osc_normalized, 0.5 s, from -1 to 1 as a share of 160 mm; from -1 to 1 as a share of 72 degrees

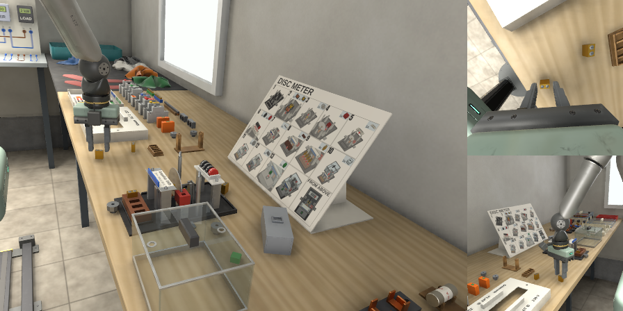R 365 113 37, 0 0 -100, 94 -34 0, 32. Base. Camera 229 -834 414, 49 79 -38, 87 -49 10

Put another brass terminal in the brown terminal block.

[-0.003, 0.001, -0.052, 0.000, 0.000, 0.000, 0.80, 0.000, 0.000, 0.000]
